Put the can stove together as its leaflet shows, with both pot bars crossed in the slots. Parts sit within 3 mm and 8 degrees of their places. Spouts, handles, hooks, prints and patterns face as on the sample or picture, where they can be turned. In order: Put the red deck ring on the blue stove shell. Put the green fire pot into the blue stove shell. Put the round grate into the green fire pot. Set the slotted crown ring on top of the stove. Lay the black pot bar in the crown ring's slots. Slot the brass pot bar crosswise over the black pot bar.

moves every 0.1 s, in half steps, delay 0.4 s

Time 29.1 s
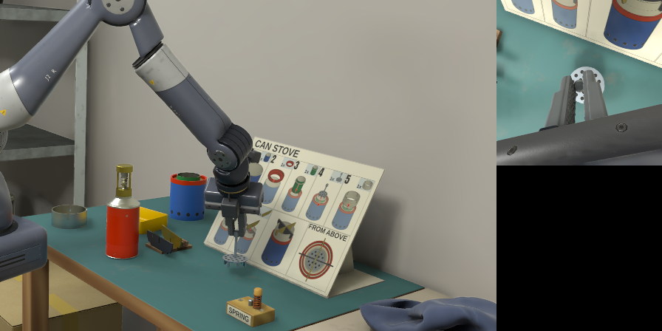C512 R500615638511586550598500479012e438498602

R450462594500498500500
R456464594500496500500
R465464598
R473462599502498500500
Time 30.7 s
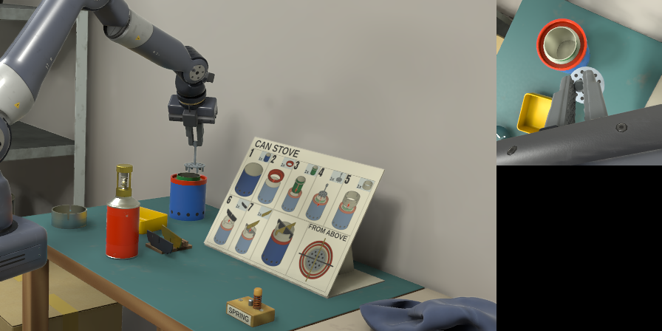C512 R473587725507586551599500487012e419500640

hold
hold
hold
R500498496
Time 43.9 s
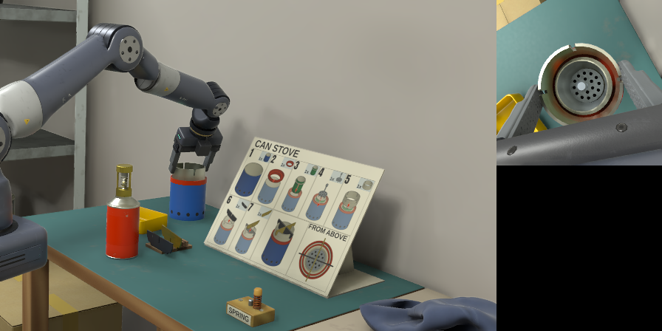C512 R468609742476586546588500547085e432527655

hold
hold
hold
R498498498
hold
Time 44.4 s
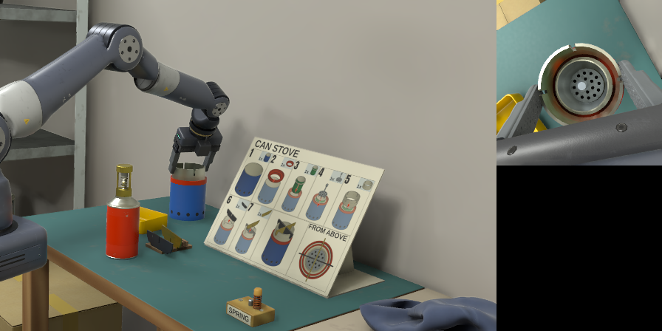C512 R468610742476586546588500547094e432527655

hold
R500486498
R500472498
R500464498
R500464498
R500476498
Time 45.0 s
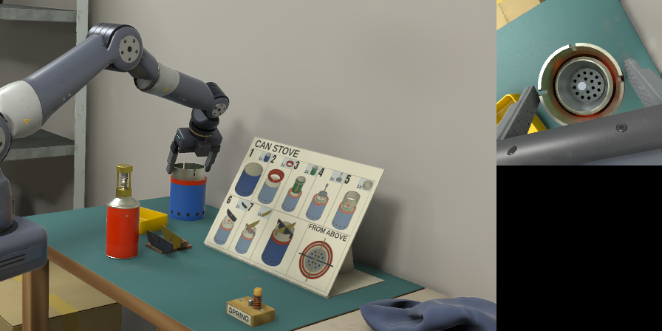C512 R468609742476586546588500547097e432526654

hold
hold
R497488482500500500460
R496482462500500500460
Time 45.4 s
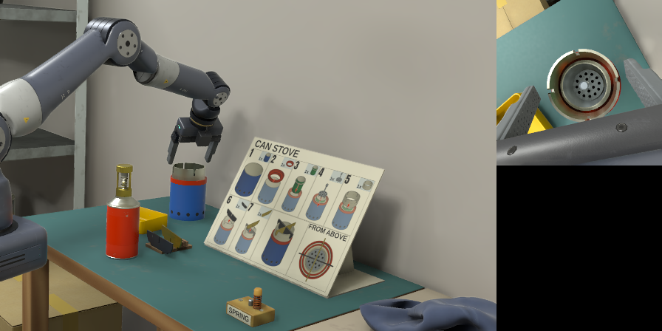C512 R468602742476586546588500547097e431524653

R495488432502498500460
R494502408502496502500
R493508394502494502460
R493514390502494502460
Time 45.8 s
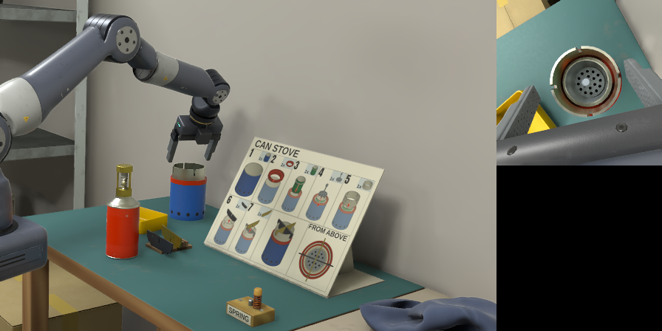C512 R468600738476586546588500547097e430520651

R491518392502494502460
R491520388502494504460
R491520388502494502461
R491520390502494502500
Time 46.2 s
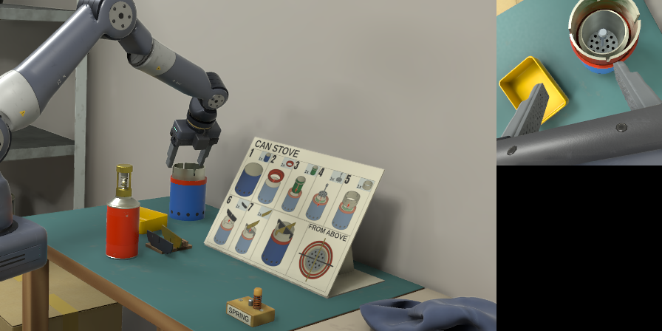C512 R467602717474585547587499550067e430508640

R491520392500494502500
R493522390500492502500
R493520392502492502500
R491520394502494502500
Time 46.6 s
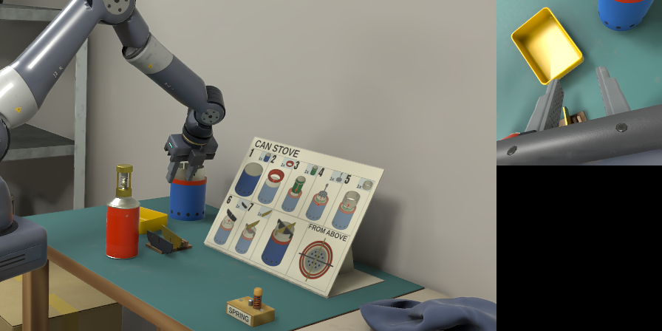C512 R465607693471583547585499553031e431501629

R492516410
R495512432500498502500
R496508466
hold
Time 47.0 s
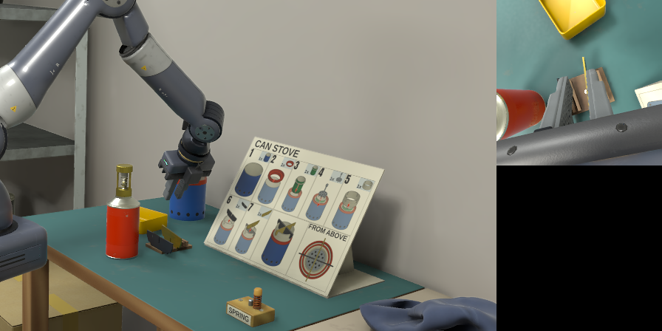C512 R464612670468582547582500557019e434498618

hold
R500498498
R498502500
R488524505
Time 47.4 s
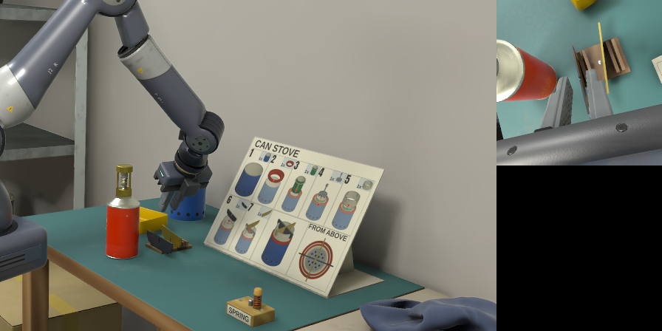C512 R463614661467582547582500558019e435498614

R476550511
R480566511
R488572507
R494558502
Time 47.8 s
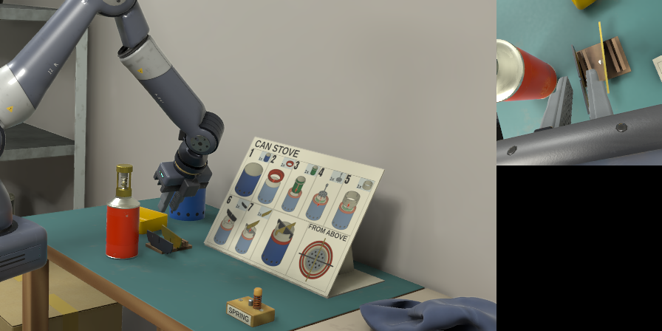C512 R463614661467582547582500558019e435498614

R498538500
R500516498
R500506498
hold
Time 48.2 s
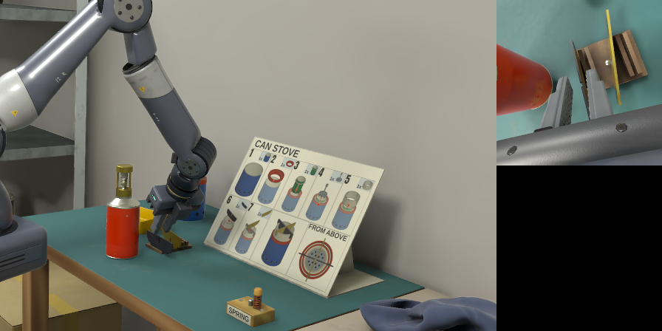C512 R459630663466582547582501558019e443507619

hold
R498498498500500498481
hold
R500498500500500500500
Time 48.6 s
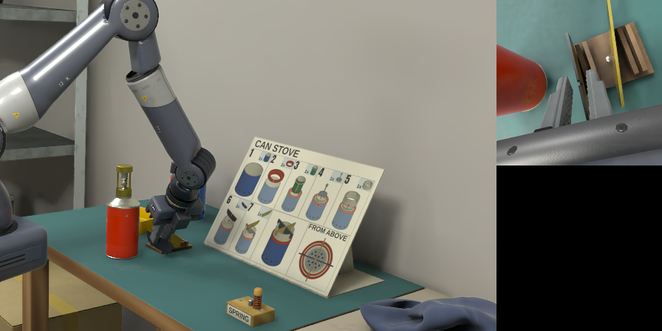C512 R459633663466582547582500558019e444509620

hold
hold
hold
R498480498
R498458502
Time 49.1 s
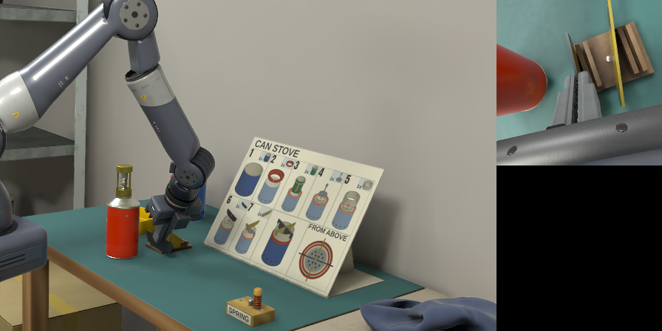C512 R459633663467582547582500558003e444509620

R501434516500502500500
R503418532
R507416556500506500500
R510426576500508500500
R512438588500508500500
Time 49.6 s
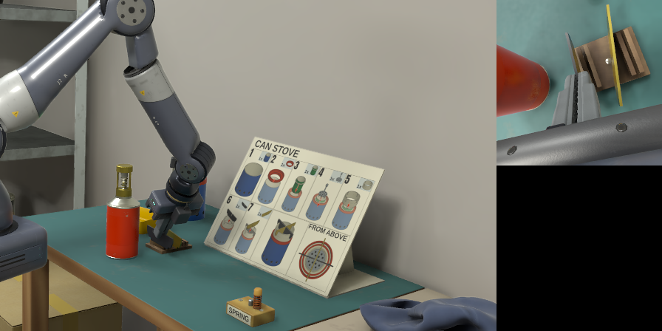C512 R459627663467582547582500558002e439503619

R514444591502510500500
R512450596502510500500
R513456598502508500500
R515460601500508500500
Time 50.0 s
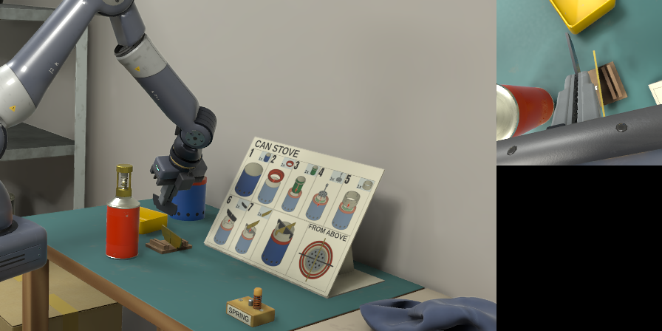C512 R461610677469582548584500554002e430497622

R515464601500510500500
R515470601502510498500
R515476603502510498500
R515486603502508500500
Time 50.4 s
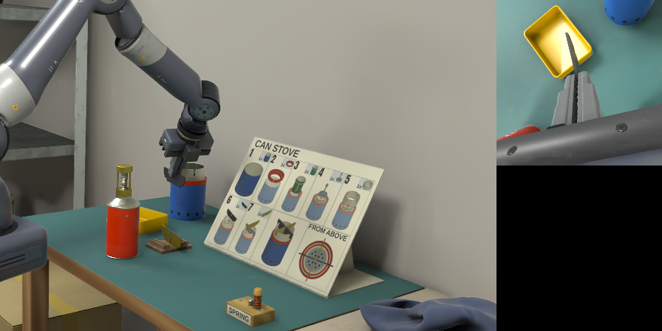C512 R464599698472582550588500548002e427499630

R515496601502508500500
R512506586502506500500
R509510562
R505506530
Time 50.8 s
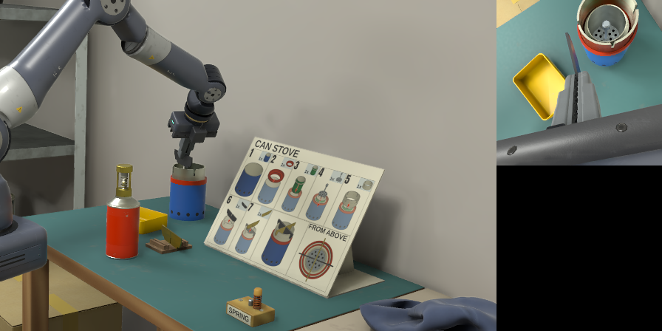C512 R467594721476582551591500542002e428507640

R500502508
hold
hold
hold
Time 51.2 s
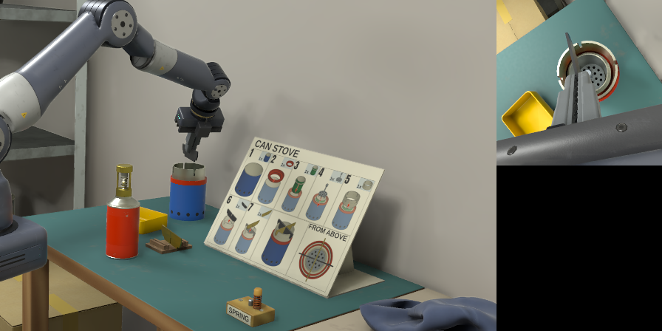C512 R469595738477582553592500539002e430516648

hold
hold
R500498496
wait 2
R500498498
hold
R498500502
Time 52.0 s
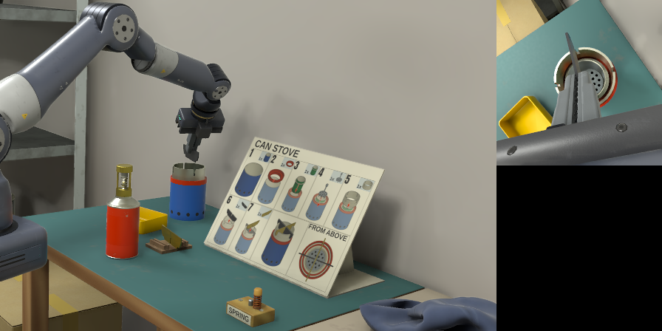C512 R470595738477582553592500539002e430516648

R496504508
R495510512
R494514510
R496514506
R498512502
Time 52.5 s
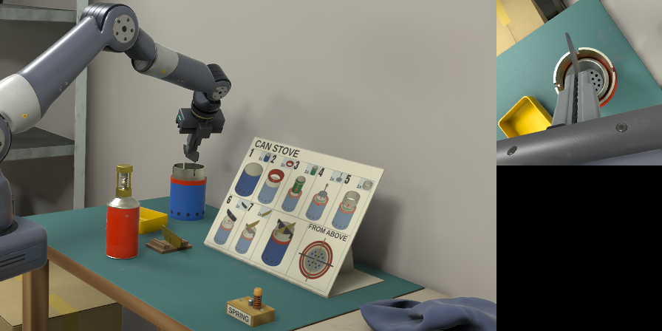C512 R469596739477582553592500539002e430517649

R498514500
R498514498
R500512496
R500510496
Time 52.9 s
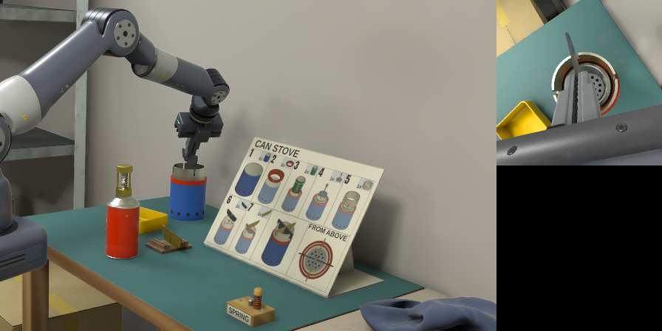C512 R469599741477582553592500539002e430519650

R500512498
R500512498
R500512498
R500512498
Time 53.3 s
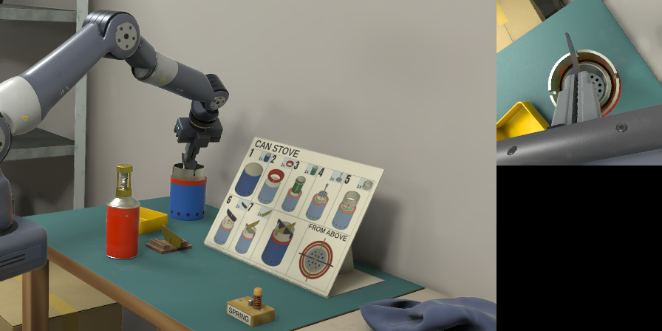C512 R469602741477582553592500539002e431520651

R500508498
hold
hold
R500502498
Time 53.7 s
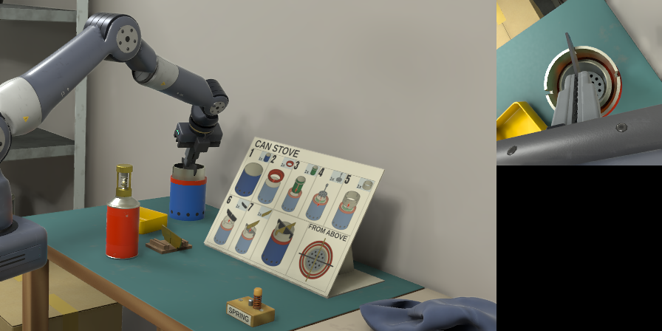C512 R469605741477582553592500539002e431522652

hold
hold
R500498498
hold
hold
hold
R500498498500500500512
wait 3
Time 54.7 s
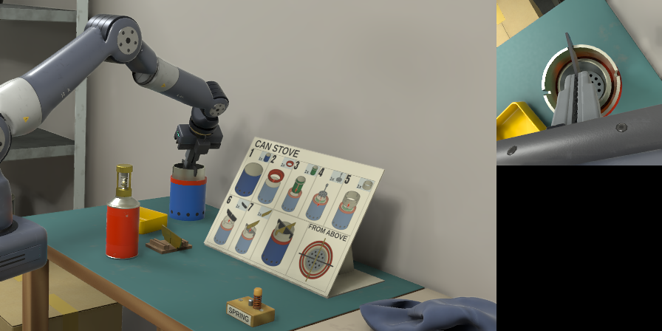C512 R469606741477582553592500539002e432522652

hold
hold
R498484498
R498468494
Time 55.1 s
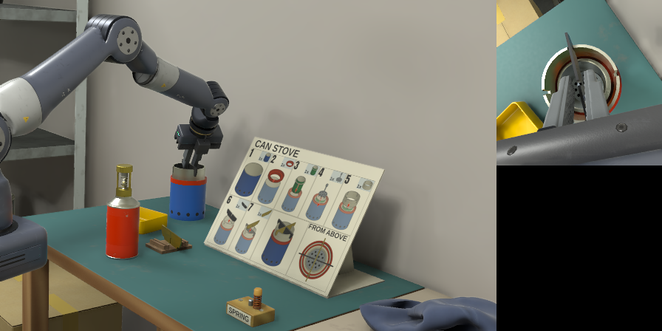C512 R469606741477582553592500539014e432522652

R497456474
R496456448
R492480424498498498500
R490508408
R489528402498496500500
R489534402498496500500
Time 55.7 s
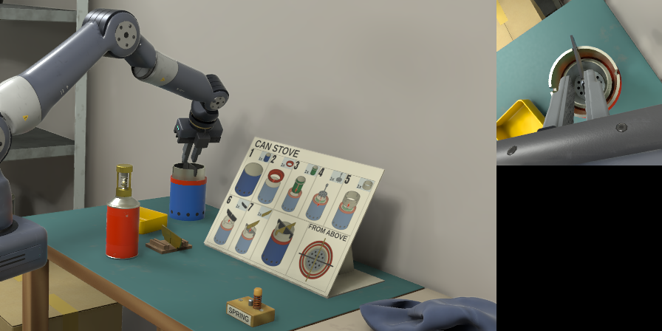C512 R468599737477582553592500539014e430515647

R490540406498496500500
R488540406498496500500
R490540406498496500500
R490540404498496500500
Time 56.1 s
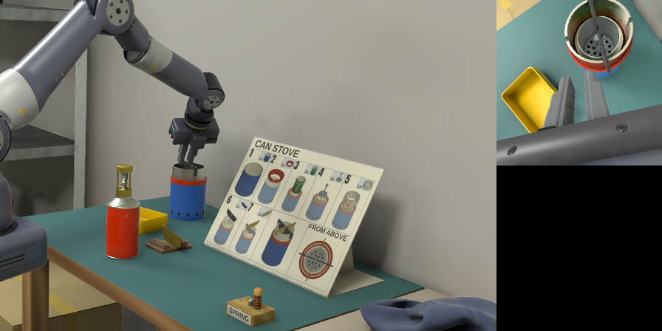C512 R467602718477583552591500541014e429506638

R490540406498496500500
R490538412498496498500
R493532428
R493524446498498500500
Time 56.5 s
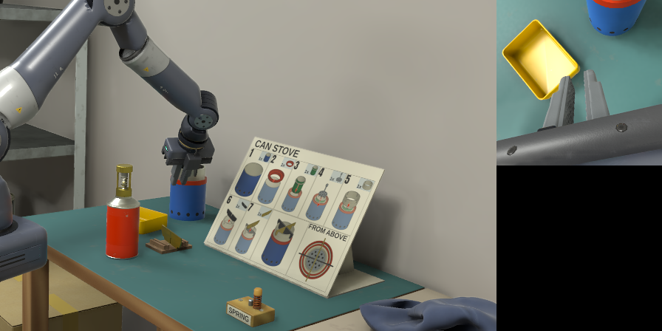C512 R465611698476583550590500543014e431502630

R497514470
R498504490
hold
hold
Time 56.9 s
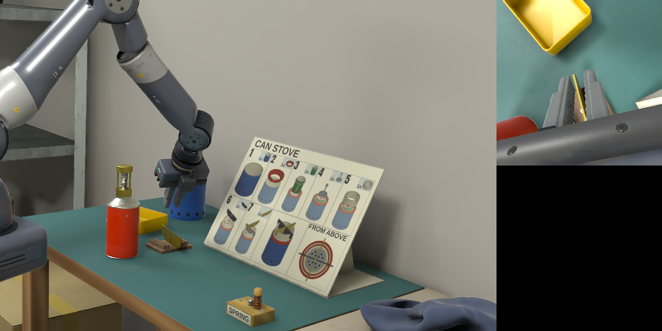C512 R463619680476584549589499545014e434502625

hold
hold
R500498500
hold
hold
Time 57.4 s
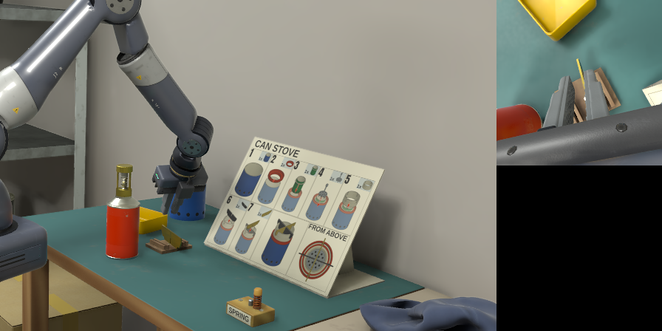C512 R463620678475584548589500546014e435502624

hold
R498518500500500500505
R496538498
R496546498
R498542498
R500534500
R500524500
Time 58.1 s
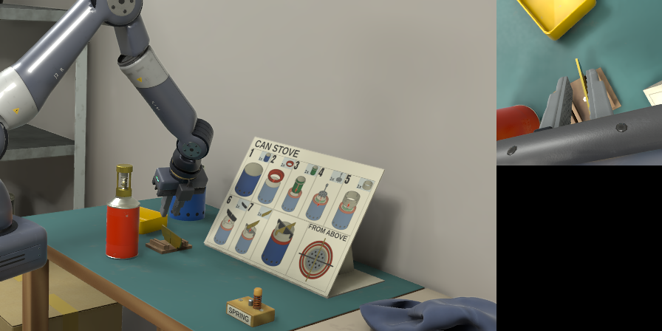C512 R462624678475584548589500546019e436504626

R500512498
hold
R498500498
hold
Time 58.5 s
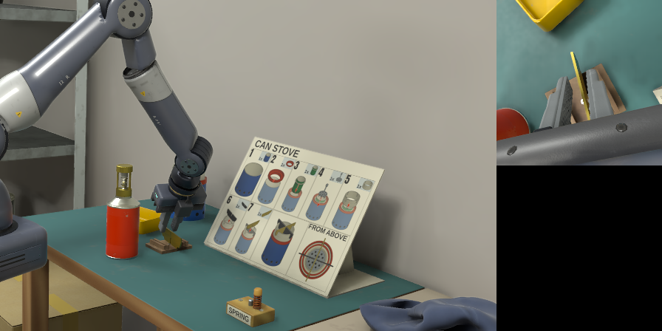C512 R462632678475584548589500546019e440509628

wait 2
R500498498502500500481
hold
R498498500500500500500
R498498500
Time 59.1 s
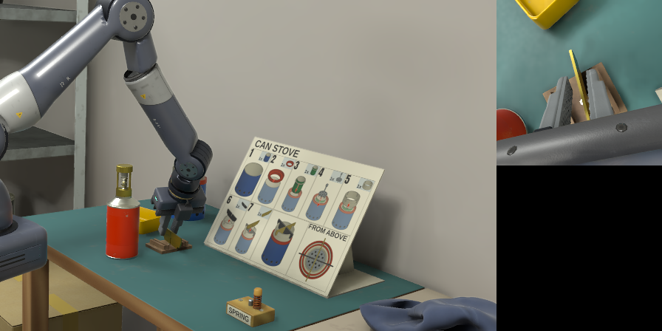C512 R462633678475584548589500546019e440510628

hold
hold
hold
hold
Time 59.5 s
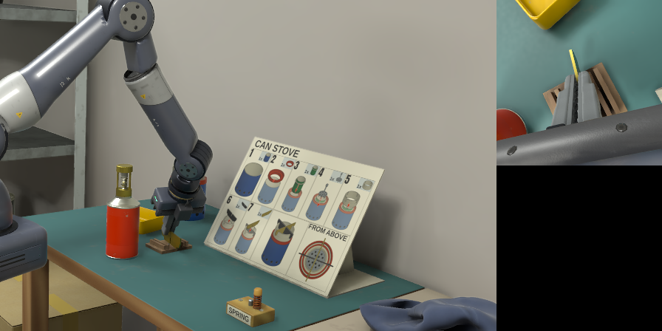C512 R462633678475584549589500546003e441510628

R500490498
R500478500
R504460508502508496500
R511448516506518492500
R517448523507526488500
R521460529509530486500
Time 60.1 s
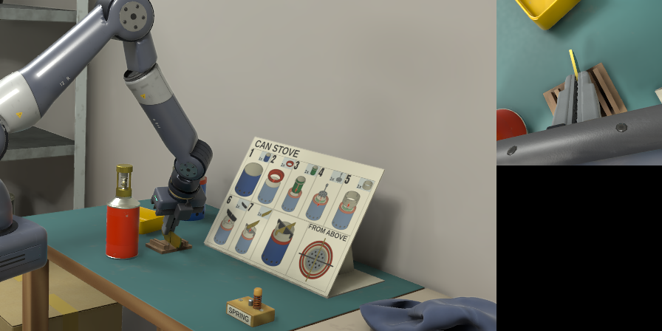C512 R462631678475584549589500546002e440508627

R526466533509532486500
R528468533507532486500
R528466537507532486500
R528466539507532486500
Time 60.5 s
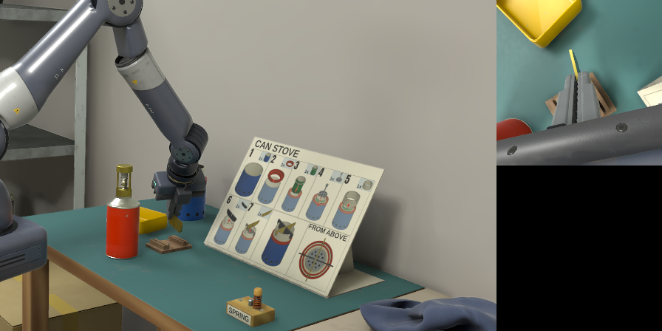C512 R466621682489583555594492532002e432501626

R526466537507532488500
R526466539507532488500
R522464541507532488500
R516462543508534490500
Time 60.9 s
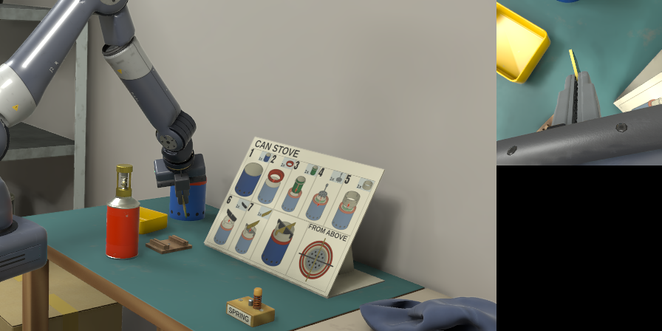C512 R472614690512580559598481507002e426497627

R512460545508536492500
R508458548508534492500
R502458546508534494500
R496458546508534498500
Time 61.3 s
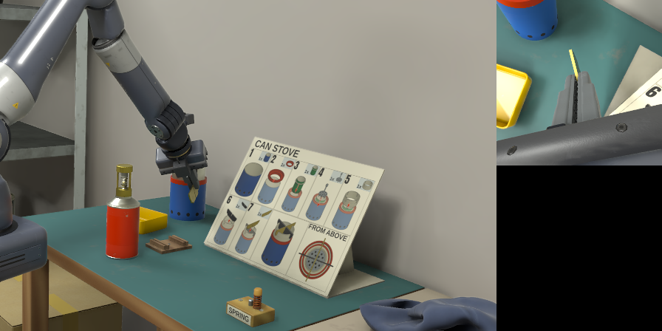C512 R477607699533575558594472482002e420495631

R490460547506534502500
R486464545506534504500
R484468547508536508500
R486474547508534510500
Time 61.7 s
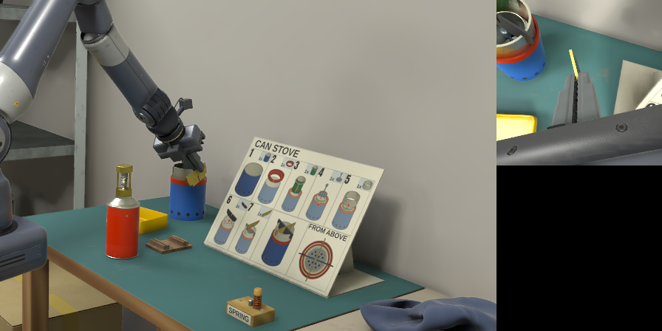C512 R478600708549570552586470459002e414494635

R486482549507532512500
R488490549507532514500
R492494548507530516500
R494500546507528518500
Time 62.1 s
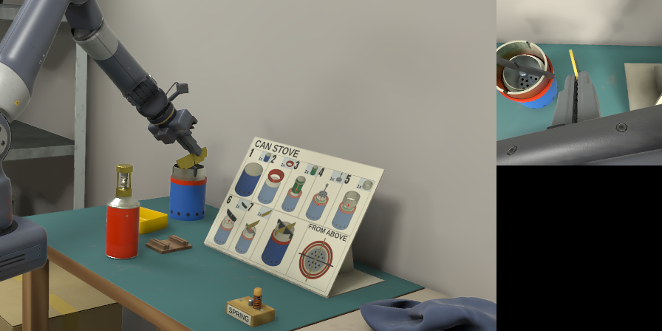C512 R475592719559570541573475437002e408495640

R494506546507528522500
R496510544507526522500
R498512536507522520500
R497510524505516514500
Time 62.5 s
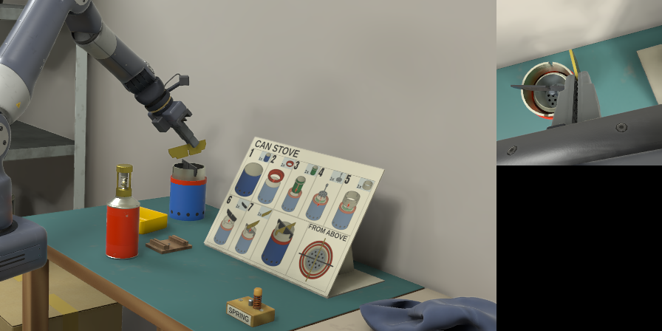C512 R472590731559575529556487418002e407502650

R499502512502508508500
hold
hold
hold
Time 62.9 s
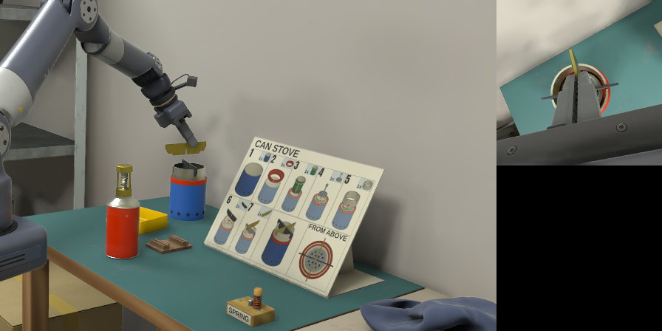C512 R472593740552582522542498409002e409509656

hold
hold
R502498496
hold
hold
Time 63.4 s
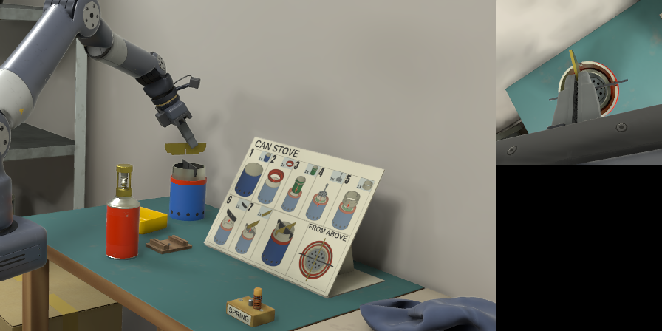C512 R471593742550584521539500408002e409511658

hold
R506504500
R512510503
R512514503
R508516502
R506516500
